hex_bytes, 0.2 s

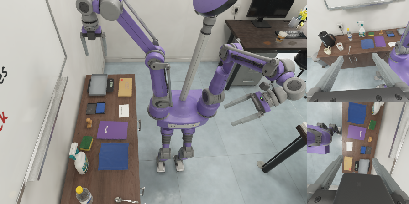R -248 585 803, 0 100 0, -100 0 -9, 80. L 359 621 477, -79 60 -8, -8 2 100, 80. Camera 1224, 5 76 65, 100 -6 0

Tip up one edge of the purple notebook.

800800800800800800000800800800800800800000
